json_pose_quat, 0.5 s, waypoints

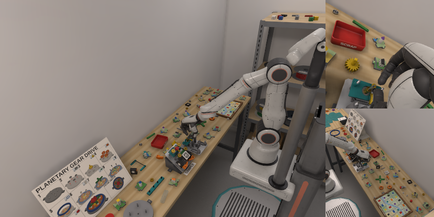R 512 88 69, 1 1 -100, 97 -25 0, 2, tips 25 50 155, 26 84 157, 9 62 101, -14 57 91, -31 57 80. Base. Camera -60 1024 1004, 54 -65 -54, -80 -60 -8
{"arm": {"position": [0.512, 0.088, 0.069], "rotation": [0.004, -0.789, -0.614, -0.007], "gripper": 0.002, "thumb": [0.025, 0.050, 0.155], "index": [0.026, 0.084, 0.157], "middle": [0.009, 0.062, 0.101], "ring": [-0.014, 0.057, 0.091], "little": [-0.031, 0.057, 0.080]}, "base": [0.000, 0.000, 0.000]}

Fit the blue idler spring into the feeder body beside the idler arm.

{"arm": {"position": [0.512, 0.088, 0.082], "rotation": [0.005, -0.789, -0.614, -0.006], "index": [0.026, 0.083, 0.156], "middle": [0.009, 0.062, 0.105], "ring": [-0.014, 0.057, 0.093], "little": [-0.031, 0.057, 0.083]}}
